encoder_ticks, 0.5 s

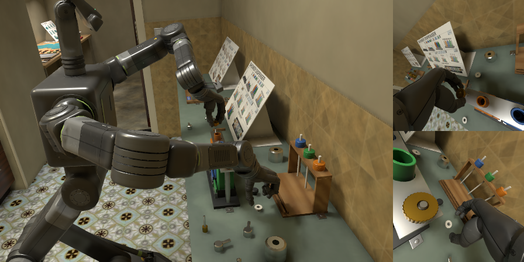R joints 106 52 -123 101 -105 31 -151, 527 -222 875, 0 1 -100, 87 50 0, 47, tips 15 16 124, 24 77 125, 6 78 125, -10 41 66, -21 39 59. L joints 115 17 -106 110 80 -101 133, 440 71 1003, 0 0 -100, -71 -71 0, 20, tips 15 -27 124, 24 -62 125, 6 -62 125, -10 -43 56, -22 -42 51. Torso joints 278. Base. Camera 315 -964 1470, 5 90 -43, 99 -8 -7
3251,2643,646,3201,853,2402,331,47,15,16,124,24,77,125,6,78,125,-10,41,66,-21,39,59,3355,2243,846,3300,2962,899,3567,20,15,-27,124,24,-62,125,6,-62,125,-10,-43,56,-22,-42,51,278,0,0,2048

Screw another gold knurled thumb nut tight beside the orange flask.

3251,2644,645,3201,853,2402,331,47,15,16,124,25,76,125,6,78,125,-10,40,65,-21,40,59,3350,2240,846,3298,2957,901,3570,5,16,-38,121,23,-57,124,6,-57,123,-10,-43,56,-21,-41,52,278,0,0,2048
